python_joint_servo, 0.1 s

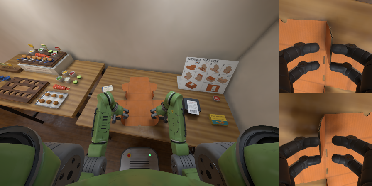R joints -2 -37 59 93 131 151 35, 367 -132 926, 0 21 -98, -1 98 21, 18, tips 18 -16 128, 18 18 131, -18 18 131, -18 -16 128. L joints -3 -45 71 85 138 142 43, 366 128 927, 0 -21 -98, -1 98 -21, 17, tips 18 16 128, 18 -18 130, -18 -18 131, -18 15 128. Torso joints 764. Base. Head 0 54. Camera 102 0 1601, 58 0 -81, 0 -100 0
right.servo_j([-0.040, -0.649, 1.035, 1.625, 2.283, 2.638, 0.608])
right.gripper.move(0.018)
right.move_thumb(0.018, -0.016, 0.128)
right.move_index(0.018, 0.018, 0.131)
right.move_middle(-0.018, 0.018, 0.131)
right.move_ring(-0.018, -0.016, 0.128)
left.servo_j([-0.053, -0.779, 1.237, 1.482, 2.407, 2.474, 0.748])
left.gripper.move(0.017)
left.move_thumb(0.018, 0.016, 0.128)
left.move_index(0.018, -0.018, 0.130)
left.move_middle(-0.018, -0.018, 0.131)
left.move_ring(-0.018, 0.015, 0.128)
torso.move(0.764)
base.move(0.000, 0.000, 0.000)
head.move(-0.001, 0.950)

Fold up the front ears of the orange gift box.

right.servo_j([-0.096, -0.602, 0.965, 1.669, 2.364, 2.632, 0.704])
right.gripper.move(0.017)
right.move_thumb(0.018, -0.015, 0.130)
right.move_index(0.018, 0.018, 0.130)
right.move_ring(-0.018, -0.016, 0.129)
left.servo_j([-0.112, -0.739, 1.179, 1.516, 2.483, 2.463, 0.841])
left.gripper.move(0.016)
left.move_thumb(0.018, 0.014, 0.129)
left.move_middle(-0.018, -0.018, 0.130)
left.move_ring(-0.018, 0.015, 0.130)
torso.move(0.763)
